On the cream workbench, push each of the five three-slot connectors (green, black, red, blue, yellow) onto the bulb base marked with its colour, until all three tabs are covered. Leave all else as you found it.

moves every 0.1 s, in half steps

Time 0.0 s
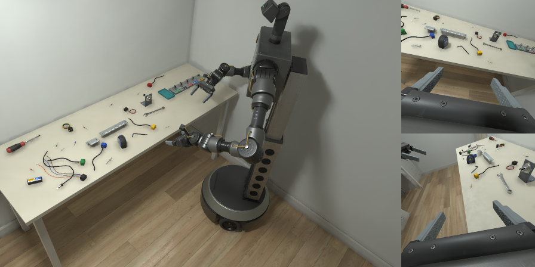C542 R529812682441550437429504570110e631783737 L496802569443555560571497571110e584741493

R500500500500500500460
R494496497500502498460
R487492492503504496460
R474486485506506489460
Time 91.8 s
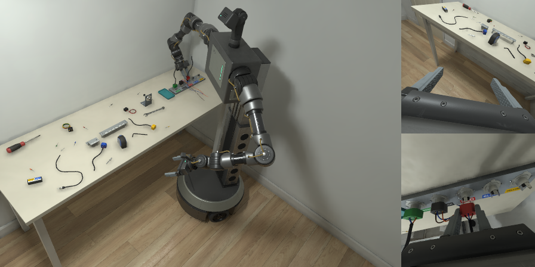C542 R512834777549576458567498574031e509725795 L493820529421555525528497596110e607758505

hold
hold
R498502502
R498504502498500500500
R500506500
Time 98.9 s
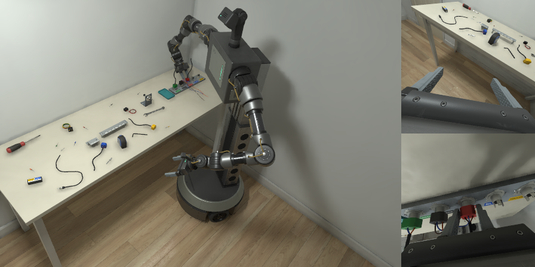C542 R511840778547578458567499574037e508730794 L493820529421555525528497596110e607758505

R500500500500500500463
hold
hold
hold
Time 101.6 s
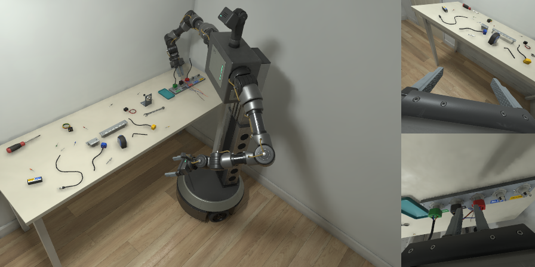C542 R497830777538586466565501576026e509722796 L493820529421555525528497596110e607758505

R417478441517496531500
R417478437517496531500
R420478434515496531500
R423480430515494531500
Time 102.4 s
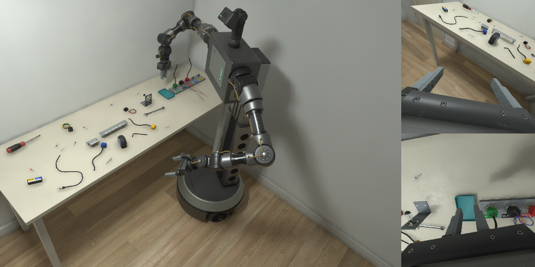C542 R464821748498599489556510582026e505723794 L493820529421555525528497596110e607758505

R437482418512496524500
R439482415512496524500e440546457
R442482411510494524500
R446482410508494522500
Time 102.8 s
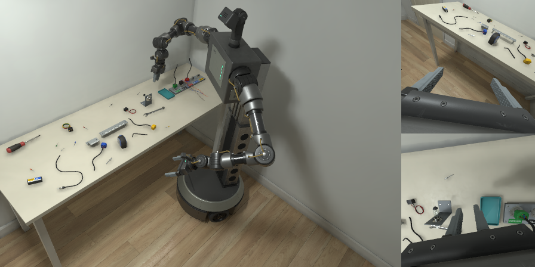C542 R451817729481598496551513585026e492732785 L493820529421555525528497596110e607758505

R453484407507494521500e428532433
R458486410505494519500e425510430
R465488417504494515500e427492429
R475490433504496513500e441490441 L500500500
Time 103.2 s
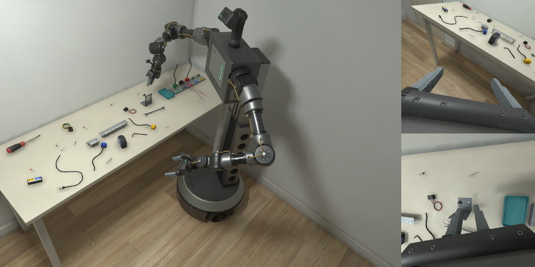C542 R442814711469595499546516587026e477736771 L493820529421555525528497596110e607758505

R482492450503498509500e457490456
R491496470501498504500e472490471
R495498483500498502500e485492483
R497500491500500502500e493498493
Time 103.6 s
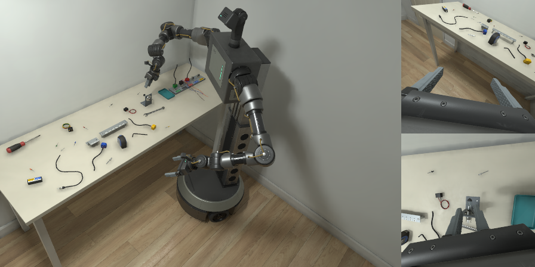C542 R440814705465594499544517588026e470734764 L493820529421555525528497596110e607758505

Re496498497
hold
hold
hold
B503500506
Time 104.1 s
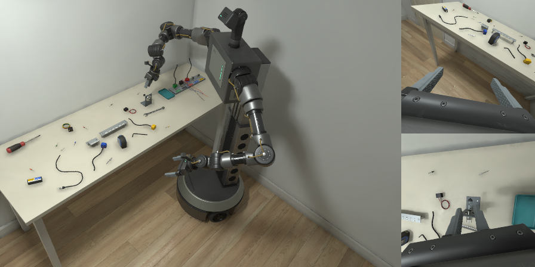C542 R440814705465594499544517588026e470733763 L493820529421555525528497596110e607758505

B507500517
B512500531
R497500495 L499502496 B517501542
B521501552
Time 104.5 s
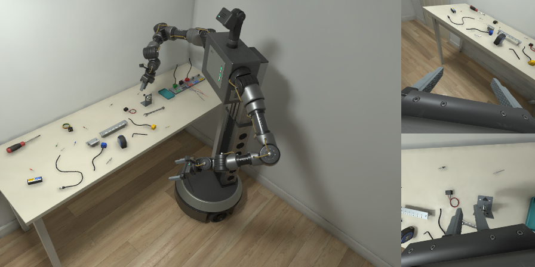C542 R431813691465594496537518591026e456733752 L500820520419555518520497598110e615758506

R499500496 L501502496 B525501560
R500500498500498500500 B527502566
L502500500 B530502573
R500500498 B531502574
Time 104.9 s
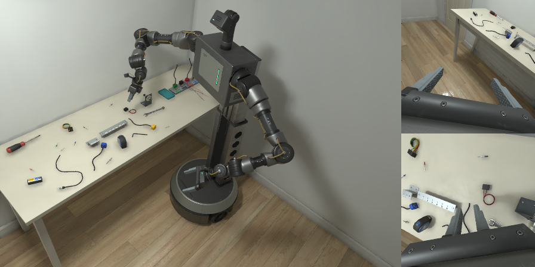C542 R415814656467594489517518597026e428733721 L517820502417555502500497600110e632758511

B532502576
B531502575
B529502572
B527502567
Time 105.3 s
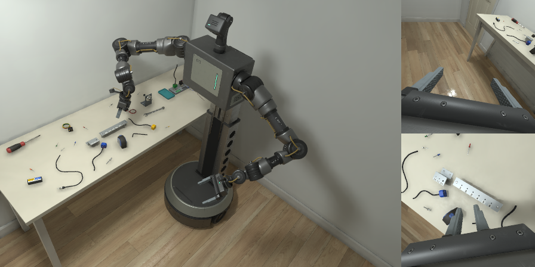C542 R406814613470594482494517598026e403733679 L539820486419555483477497597110e650758521

B525502560
B521501550
B517501540
R499500504 L498498502 B513501530
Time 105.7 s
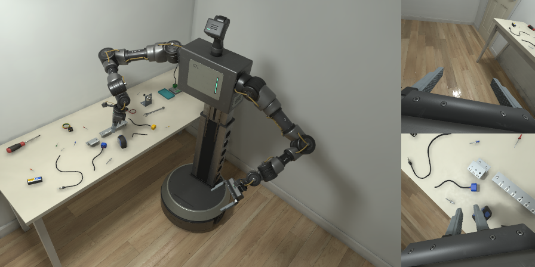C542 R406814582473594477479517596026e392733647 L558820478422555470462496592110e661758531

B507501518
R499498506 B504501506
R499498506500502500500 L499498504 B508500497
B519500491
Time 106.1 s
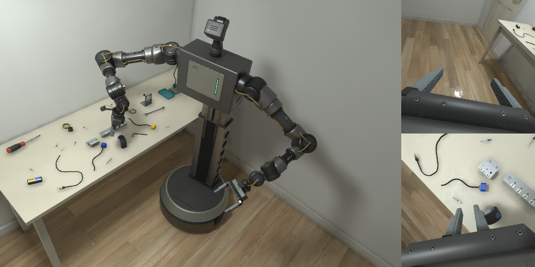C542 R405813576474594476477517596026e390733640 L560820476423555468459497591110e662758531

B532500486
L493506491 B543500480
B552499475
B558499472
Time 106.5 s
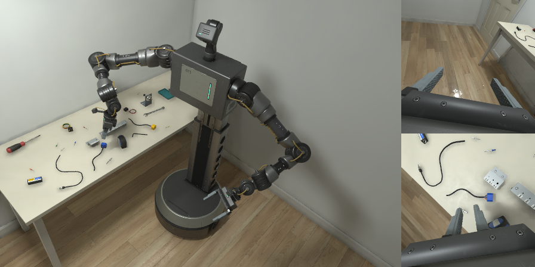C542 R396813569473594478481517597026e381733633 L546820464422555471463497593110e647759511

R499500504 L498498502 B563498472
B564498472
B562499474
B559499476
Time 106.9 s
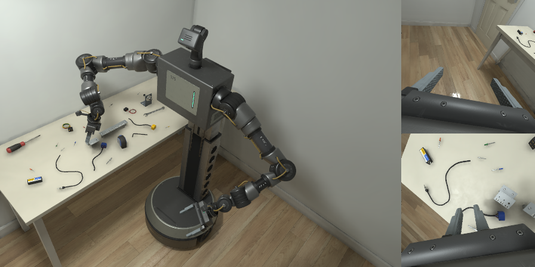C542 R373814559471594480490517598026e367733624 L513820439420555478472497596110e622759480

B553499476
B545499479
B535499485
R502498502 L504498503 B523499490
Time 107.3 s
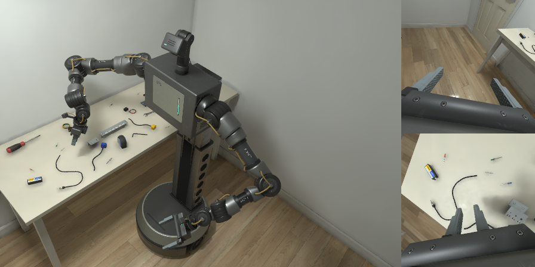C542 R358814553470594483496517598026e356733619 L490820425419556483478496597110e602759459

B511500496
hold
hold
hold
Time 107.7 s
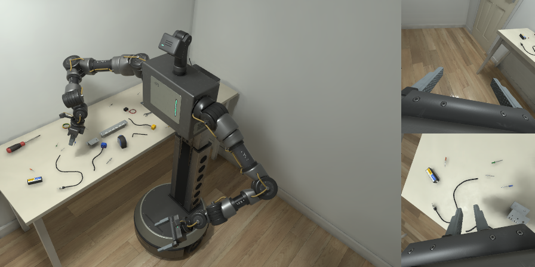C542 R356813552470594483497517598026e354733618 L488820423418555484479497598110e599759456

hold
hold
hold
hold
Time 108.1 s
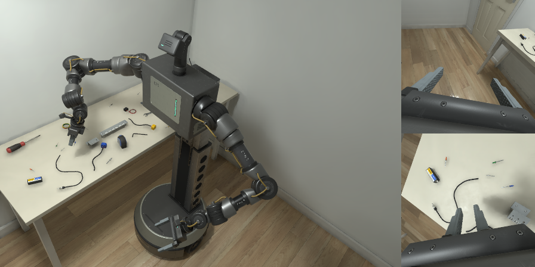C542 R356814552470594483497517598026e354733618 L487820423418555484478497598110e599759457

hold
hold
L500500500
R499502496
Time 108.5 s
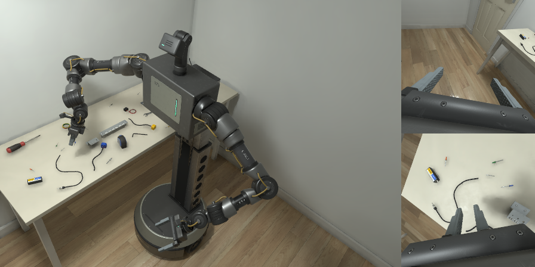C542 R356814552470594483497517598026e354733618 L488820423418555484478497598110e599759457

R502508490 L500500500
R503518480498498500500e499500480
R504530464498498498500e497504467
R505542448502496498500e499518447
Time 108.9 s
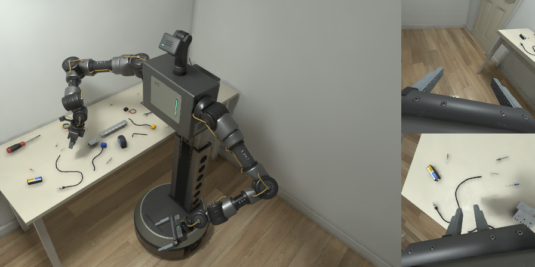C542 R357817548470594482496518598026e354734614 L488820423418555484478497598110e599759457

R506554438510496502500
R507558434516496503500
R508554439522498504500e518526379
R508546451522500504500e519508388
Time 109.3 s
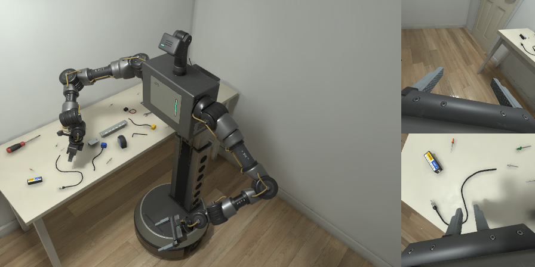C542 R358829534470595491493507600026e356741592 L488820423418555484478497598110e599759457

R503536470514500502500e517506426
R500528488506500501500
R500520500502500500500
R500510500
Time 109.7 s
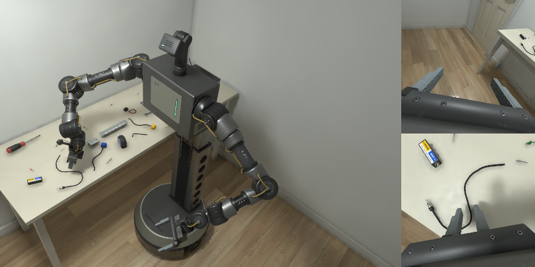C542 R358836530469595498493500600026e359743582 L488820423418555484478497598110e599759457

R500504500
hold
hold
hold
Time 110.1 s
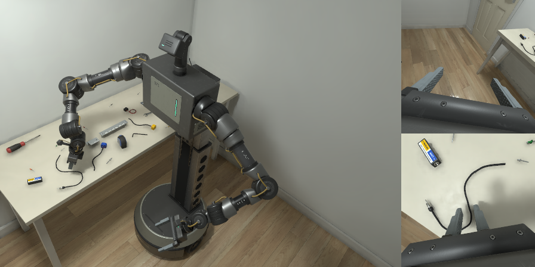C542 R358836530469595498493500600026e359743582 L488820423418555484478497598110e599759457

R500500500
hold
hold
R502506500500498498500
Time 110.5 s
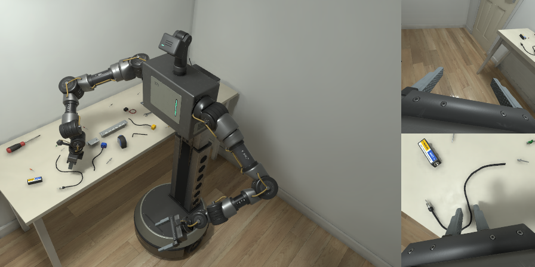C542 R358836530469595498493500600026e359743582 L488820423418555484478497598110e599759457

R504512501501498494500
R506524501502496490500
R506534501500494488500
R506540501502496490500
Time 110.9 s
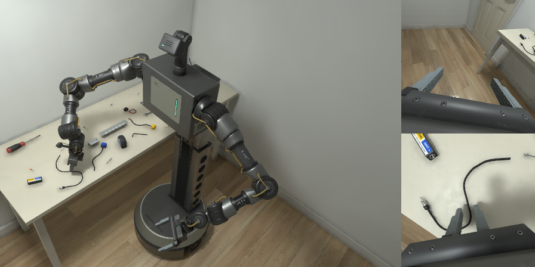C542 R360841530475597498490500600026e360745583 L488820423418555484478497598110e599759457

R502538500501498494500
R502532500
R500522500
hold
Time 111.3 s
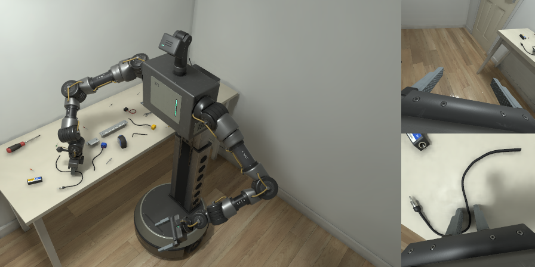C542 R360848530478597498489500599026e361749583 L488820423418555484478497598110e599759457

hold
hold
R500502502500500500474
hold
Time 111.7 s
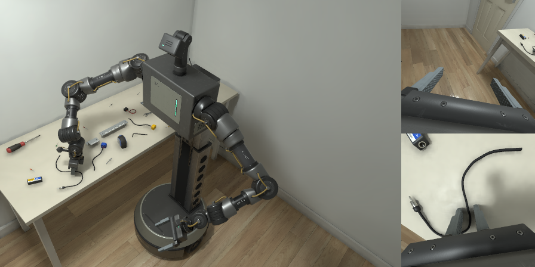C542 R360848530478597498489500599023e361749583 L488820423418555484478497598110e599759457

hold
R500502500
hold
hold
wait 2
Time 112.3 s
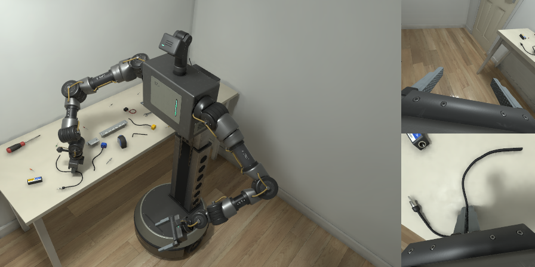C542 R360848530478597498489500599004e361749583 L488820423418555484478497598110e599759457

R493500503
R483496505
R466494510500498500500
R455494513
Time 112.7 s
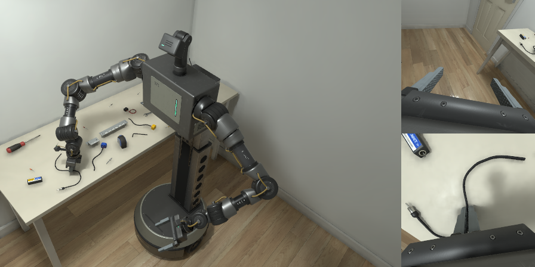C542 R355847532478597498489500599004e360748584 L488820423418555484478497598110e599759457

R449496516500498500500
R447498515500496500500
R449500516
R453502514498498502500
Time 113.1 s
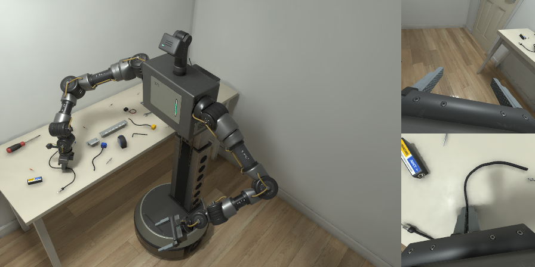C542 R344847535478598497487500599004e359746588 L488820423418555484478497598110e599759457

R464504510
R477506506500498500516
R489504504
hold
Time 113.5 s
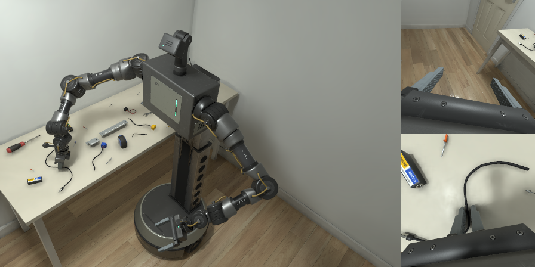C542 R340848537478597497485500599019e358746589 L488820423418555484478497598110e599759457

hold
hold
hold
R500490500500500500521
R500474500500502500500
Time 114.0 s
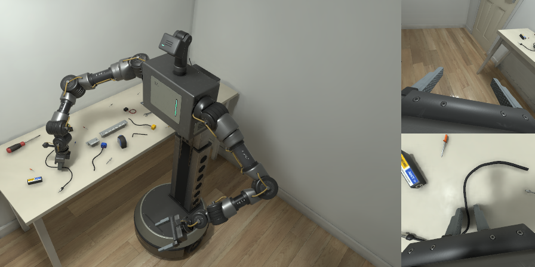C542 R340848537478597497485500599026e358745590 L488820423418555484478497598110e599759457

R503458505500504502500
R509450516498506502500e485468526
R524458541495516503500e486474546
R537472567493528505500e489484563
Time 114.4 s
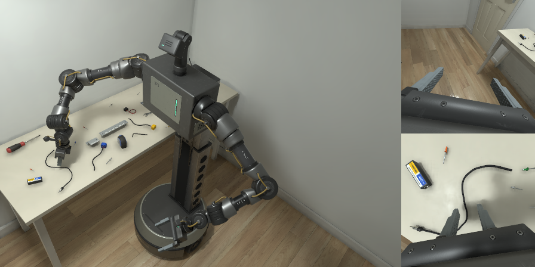C542 R342838540476597496492502600041e355740596 L488820423418555484478497598110e599759457

R544484576495534507500e495498564
R544486578497538508500e500504551
R543488572499538508500e500502535
R539490568501538508500e500498514
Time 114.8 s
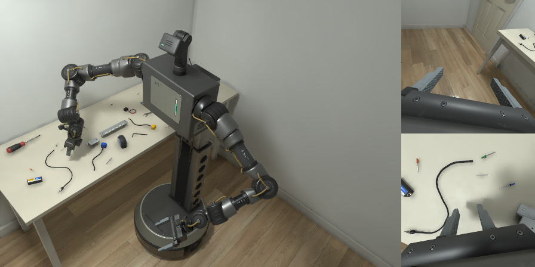C542 R352834556470595500518506598041e355739607 L488820423418555484478497598110e599759457

R538492561505538509500e498494489
R536492553507538507500e495488467
R535492544507538507500e495480448
R533494542509538508500e497478435
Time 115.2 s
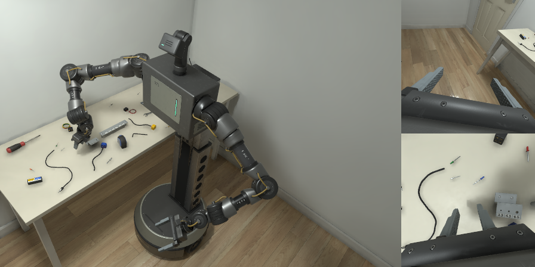C542 R360833568466593511544505590041e354737602 L488820423418555484478497598110e599759457

R532494536511538506500e500478427
R531494530513536506500e503478421
R530496525513536504500e510478418
R531496521513538504500e511478423
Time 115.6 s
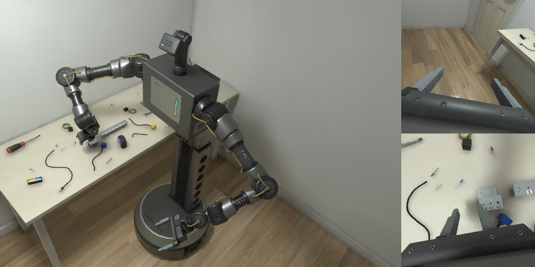C542 R367832574467590527566501575041e355732587 L488820423418555484478497598110e599759457

R532496516513538504500e515480421
R531496511515536505500e519482422
R531494507515536505500e523480425
R532494505515536505500e526484429
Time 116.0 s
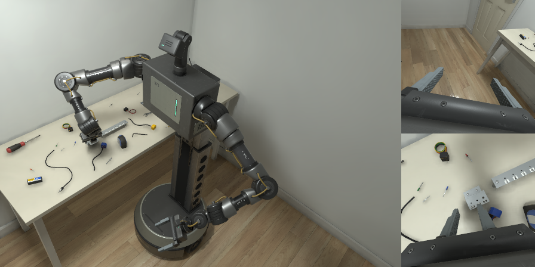C542 R373831577474586544584498555041e358728572 L488820423418555484478497598110e599759457

R532496503515536505500e524494443
R532498501515534505500e521510459
R533498499517534505500e523508457
R533498497517534505500e526508456
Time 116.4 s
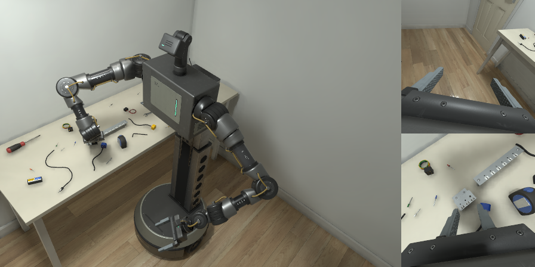C542 R380830578484579560595496531041e363729561 L488820423418555484478497598110e599759457

R533498495517534507500e524514464
R535500496519532507500e526516464
R535504498519530505500e529516462
R531510497517528505500e528522468
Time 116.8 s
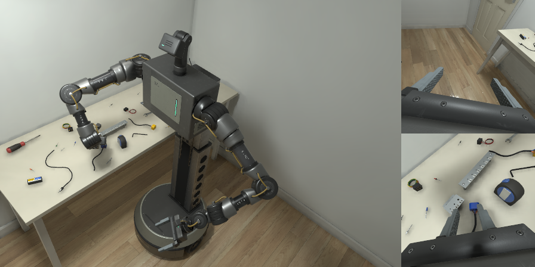C542 R388830577496569572600498507041e369732552 L488820423418555484478497598110e599759457

R522518504511520504500
R512526512508512501500
R506524513504506501500
R503518509
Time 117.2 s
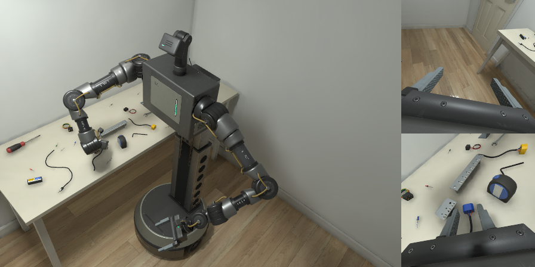C542 R391835578503564577600500496041e372738551 L488820423418555484478497598110e599759457

hold
hold
R500500500
hold
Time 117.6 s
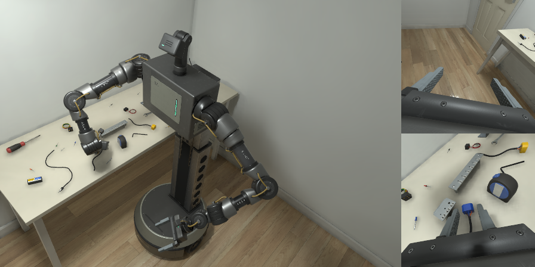C542 R391836579503564577600500496041e372738551 L488820423418555484478497598110e599759457

hold
hold
R497510506
R496522511
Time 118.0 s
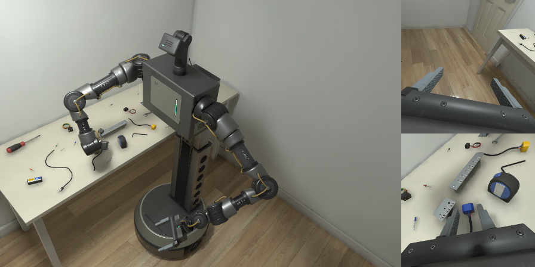C542 R391837579503564577600500496041e372739551 L488820423418555484478497598110e599759457

R495536519500498500500
R494544521
R499540520
R500528514
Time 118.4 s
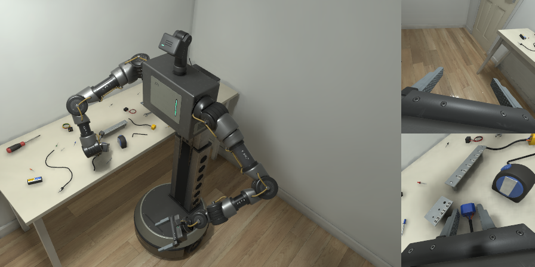C542 R390845583503564577600500496041e374746553 L488820423418555484478497598110e599759457

R499514508
hold
hold
R500500498500500500460
hold
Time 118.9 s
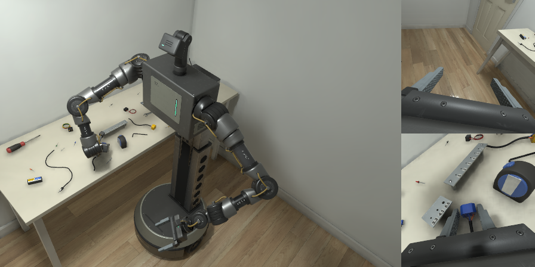C542 R390846584502564577600500497041e374747554 L488820423418555484478497598110e599759457

hold
hold
hold
hold
R500488502
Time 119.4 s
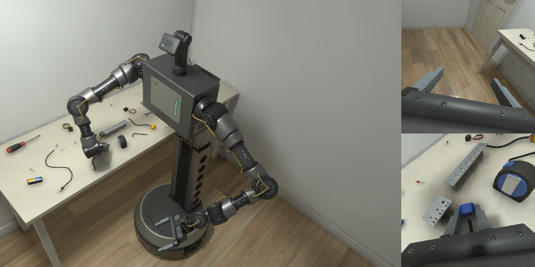C542 R390846584502564577600500497031e374747553 L488820423418555484478497598110e599759457

R500472502
R500446502498500500500e477454502
R493428505496498499500
R475426514489492496500
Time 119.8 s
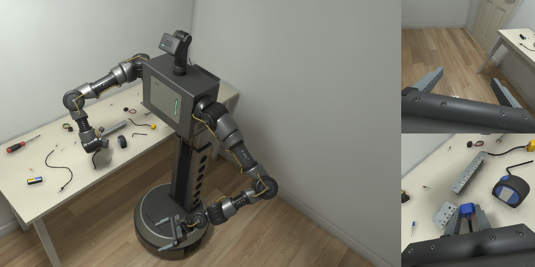C542 R389836584502566575600500498031e369738555 L488820423418555484478497598110e599759457

R455434525479486494500
R444448531471480493500
R438456532469476493500
R438462528472476495500e455440608
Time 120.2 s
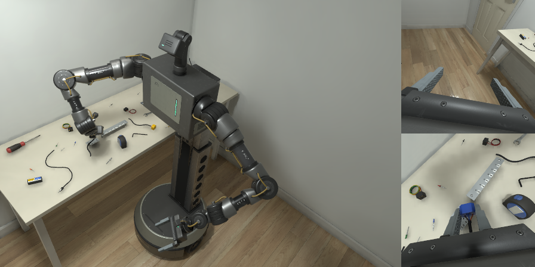C542 R378824590496579561599496512031e357720572 L488820423418555484478497598110e599759457

R437464526472476497500e462448619
R439468524472474499500e473454621
R437470524474472500500e482460631
R435472524473470502500e493476639
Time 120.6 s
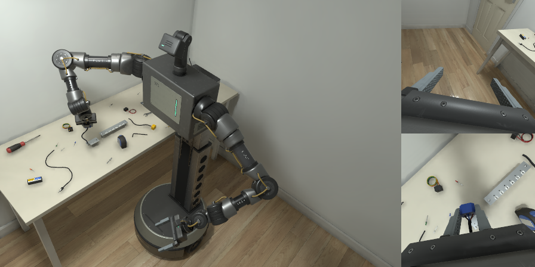C542 R367818595488589545596499529031e351710599 L488820423418555484478497598110e599758457

R433476523475470504500e505492653
R434474521475470506500e518500657
R432474517476470508500e531508653
R435476515478470510500e541516641
